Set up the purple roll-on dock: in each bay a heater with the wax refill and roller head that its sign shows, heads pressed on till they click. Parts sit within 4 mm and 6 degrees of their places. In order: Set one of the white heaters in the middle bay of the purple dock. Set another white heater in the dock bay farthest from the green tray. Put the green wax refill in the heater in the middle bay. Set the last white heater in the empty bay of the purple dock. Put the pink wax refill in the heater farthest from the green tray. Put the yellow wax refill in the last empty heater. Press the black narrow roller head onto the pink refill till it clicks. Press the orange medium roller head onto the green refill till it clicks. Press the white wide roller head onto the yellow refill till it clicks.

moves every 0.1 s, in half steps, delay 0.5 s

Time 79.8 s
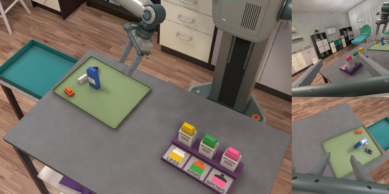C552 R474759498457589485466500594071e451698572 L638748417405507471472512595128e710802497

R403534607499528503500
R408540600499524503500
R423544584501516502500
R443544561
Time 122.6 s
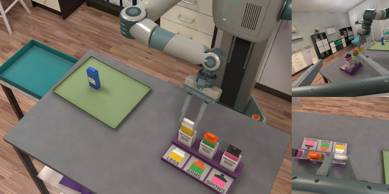C552 R537769434473589462418500558046e487710510 L638748416405507470471512595128e710802497

R502518508
R501518506
R500516504
R500514504502500499513
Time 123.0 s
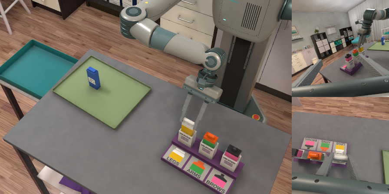C552 R537769434473588462418500558046e487710510 L638748416405507470471512595128e710802497

hold
hold
hold
R499496503
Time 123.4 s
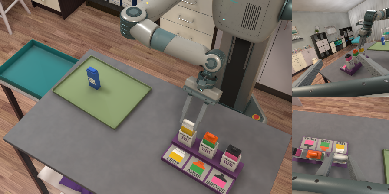C552 R538772434472588461418500557046e487710510 L638748416405507470471512595128e711802497

R499480503
R498458505498500501520
R500430513
R502412528
R505408556
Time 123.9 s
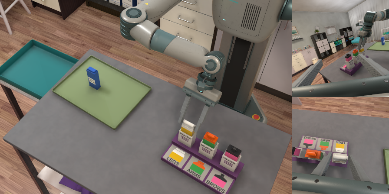C552 R538773435473588462418500557059e487712510 L638748417405507470471512595128e711802497

R509416582
R509434602
R509452607e476446534
R508470596e483442530
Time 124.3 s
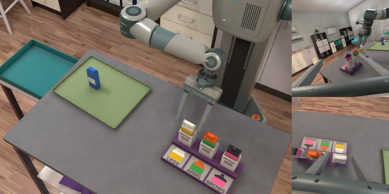C552 R537769435473588462418500557079e487709511 L638748416405507470471512595128e711802497

R507480579e486448527
R505490553e493468517
hold
hold
